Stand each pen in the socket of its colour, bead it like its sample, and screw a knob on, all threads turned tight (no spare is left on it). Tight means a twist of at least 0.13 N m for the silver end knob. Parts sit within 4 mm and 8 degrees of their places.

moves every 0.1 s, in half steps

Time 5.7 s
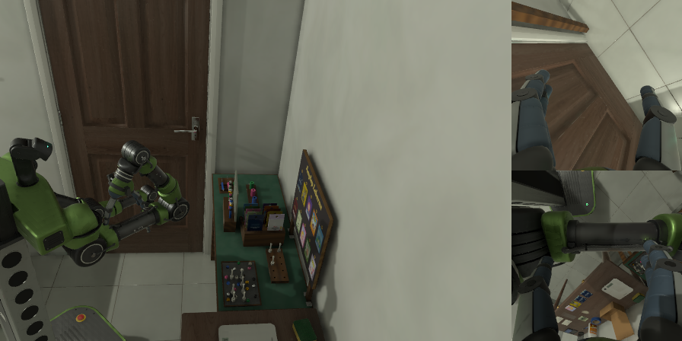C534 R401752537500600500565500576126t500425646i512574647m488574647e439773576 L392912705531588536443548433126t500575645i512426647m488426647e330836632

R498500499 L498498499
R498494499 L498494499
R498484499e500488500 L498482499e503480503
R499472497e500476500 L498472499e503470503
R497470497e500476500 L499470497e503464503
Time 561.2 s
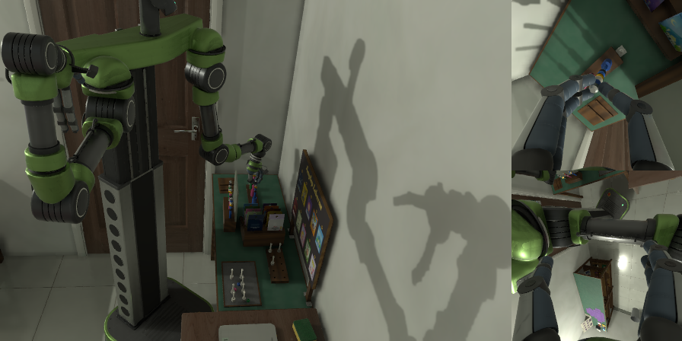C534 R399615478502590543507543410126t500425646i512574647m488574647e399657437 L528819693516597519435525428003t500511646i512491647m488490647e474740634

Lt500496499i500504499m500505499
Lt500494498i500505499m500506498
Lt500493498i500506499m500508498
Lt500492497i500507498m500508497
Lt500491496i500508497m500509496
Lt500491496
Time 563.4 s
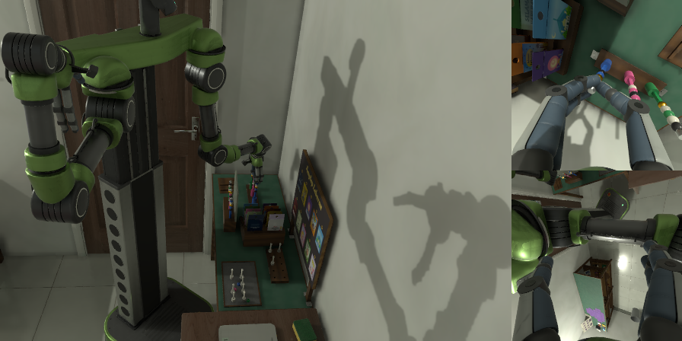C534 R399615478502590543507543410126t500425646i512574647m488574647e399657437 L529819695508597477466525591000t500507646i512496645m488487648e473740632

L507500503502636501500t500499498i500490505m500518494
L506500502500632500500t500501499i500487505m500519493
L506500502501610498500i500487504m500519492
L503500503501584498500i500494500m500512493
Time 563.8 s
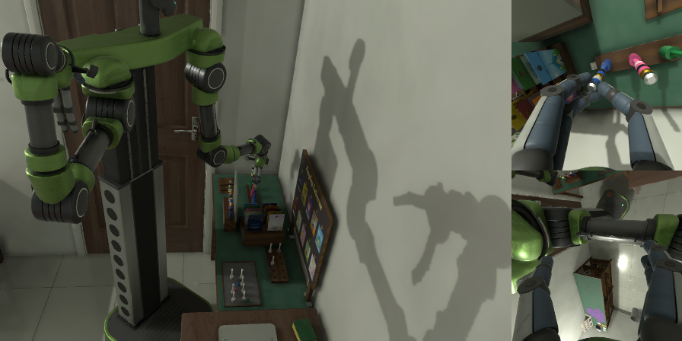C534 R399615478502590543507543410126t500425646i512574647m488574647e399657437 L530819695492597477530525592000t500510645i512483650m488503643e472740631

L501500503501550498500t500499500i500503497m500496500
L499500502501526498500i500508497m500491503
Li500508498m500491504
L499500502i500511497m500493503
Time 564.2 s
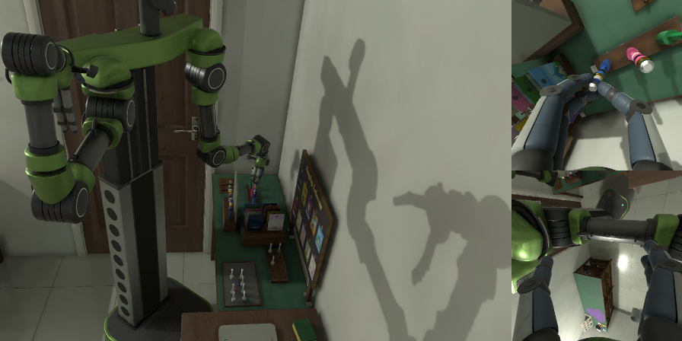C534 R399615478502590543507543410126t500425646i512574647m488574647e399657437 L530819695489597479545524586001t500510645i512487648m488496646e472740631

Lt500499501i500515495m500490504
Li500517493m500489503
Lt500497500i500518491m500489502
Lt500495499m500498500
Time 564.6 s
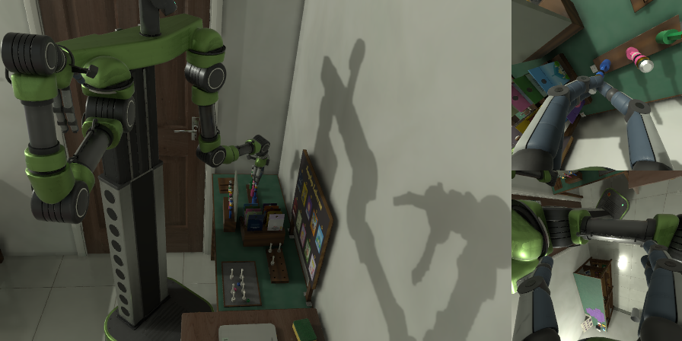C534 R399615478502590543507543410126t500425646i512574647m488574647e399657437 L530819695489597479545524586000t500510646i512502642m488484649e472740631

Li500503498m500503499
Lt500499500i500498501m500503500
Lt500502500i500496502m500501500
Lt500504500i500495502m500498500
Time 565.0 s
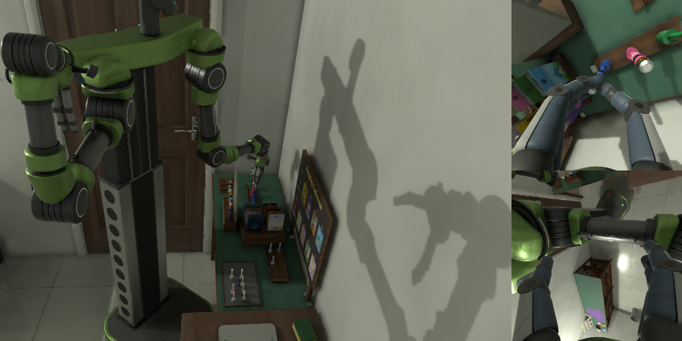C534 R399615478502590543507543410126t500425646i512574647m488574647e399657437 L530819695489597479545524586001t500510647i512500643m488485649e472740631

Lt500505500i500494502m500497500
Lt500505499i500493501m500496499
Lt500509499i500483502m500492498
Lt500507499i500481502
